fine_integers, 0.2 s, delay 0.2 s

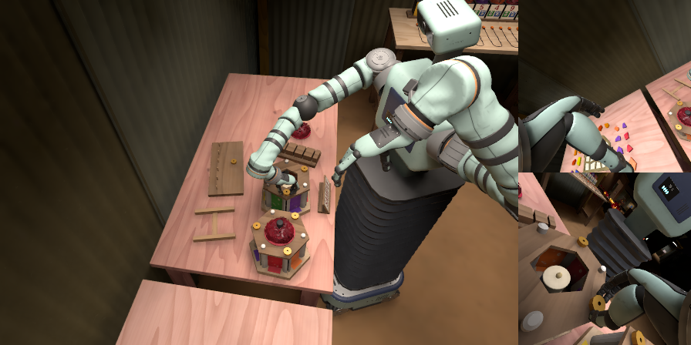R 438 -14 1025, 0 1 -100, -99 12 1, 22, tips 13 21 104, 20 56 106, 6 56 105. L 421 345 1529, 0 0 -100, -100 0 0, 81, tips 13 10 103, 18 -89 104, 3 -90 105. Base. Camera 684 683 1987, -13 -64 -76, -97 24 -3
43828,-1414,102498,-20783,23553,117,2188,1322,2147,10447,2003,5607,10557,573,5583,10500,42069,34532,152853,-22220,22203,-55,8060,1272,1031,10332,1781,-8903,10426,346,-8953,10525,0,0,0

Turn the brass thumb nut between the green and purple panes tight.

43807,-1646,102486,-11370,29319,-51,618,1326,2800,10325,1919,5138,10436,574,5332,10506,42119,34327,152886,-22218,22205,-33,8060,1272,1031,10332,1781,-8903,10426,346,-8953,10525,-7,-12,1
